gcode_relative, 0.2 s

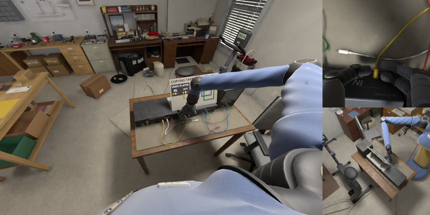R 626 -358 47, 6 0 -100, -2 100 0, 23, tips 0 -23 159, 15 22 160, -15 22 160. Base. Camera 133 -26 808, 65 -15 -75, -23 -97 0

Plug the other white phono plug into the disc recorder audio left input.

G91 G1 X-4.3 Y-1.8 Z9.3 A-0.2 B0.1 C-0.2 S22.5
M100 (middle) 0.0 -1.0 0.0
